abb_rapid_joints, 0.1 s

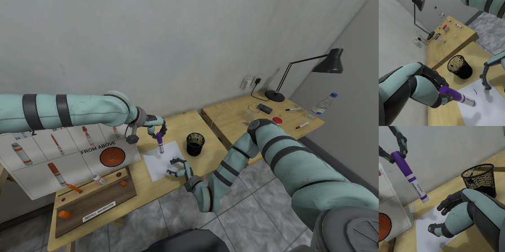R joints 79 42 -123 122 2 -108 -120, 438 -62 82, 49 80 -34, 84 -53 -4, 31, tips 13 17 105, 18 61 105, 3 61 105. L joints 107 46 -92 101 100 -40 23, 514 -36 221, 0 -3 -100, -38 92 -3, 11, tips 13 -27 104, 18 -51 105, 3 -49 105. Torso joints 163. Base. Camera 197 -28 615, 62 -26 -74, -31 -95 7
T_ROB_R: MoveAbsJ [78.6,41.6,-122.6,121.8,1.8,-107.8,-120.0], vmax, fine, tool0;
T_ROB_R: g_MoveTo 31.0;
T_ROB_R: Set_thumb [13.0,17.4,104.6];
T_ROB_R: Set_index [17.9,61.2,105.3];
T_ROB_R: Set_middle [3.3,60.9,105.2];
T_ROB_L: MoveAbsJ [107.3,45.7,-92.3,100.8,100.4,-40.3,23.4], vmax, fine, tool0;
T_ROB_L: g_MoveTo 10.6;
T_ROB_L: Set_thumb [13.3,-27.0,104.4];
T_ROB_L: Set_index [18.4,-51.2,105.4];
T_ROB_L: Set_middle [3.1,-49.4,105.1];
Set_torso [163.2];
Set_base [0.0,0.0,0.0];

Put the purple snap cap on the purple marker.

T_ROB_R: MoveAbsJ [78.0,42.2,-122.8,123.0,1.3,-109.0,-119.9], vmax, fine, tool0;
T_ROB_R: g_MoveTo 31.3;
T_ROB_R: Set_thumb [13.1,17.2,104.6];
T_ROB_R: Set_index [17.8,61.3,105.3];
T_ROB_R: Set_middle [3.3,61.0,105.2];
T_ROB_L: MoveAbsJ [113.6,38.8,-94.7,95.7,99.1,-41.6,35.4], vmax, fine, tool0;
T_ROB_L: g_MoveTo 0.0;
T_ROB_L: Set_thumb [14.3,-40.4,100.3];
T_ROB_L: Set_index [17.4,-42.0,102.3];
T_ROB_L: Set_middle [3.6,-44.1,102.7];
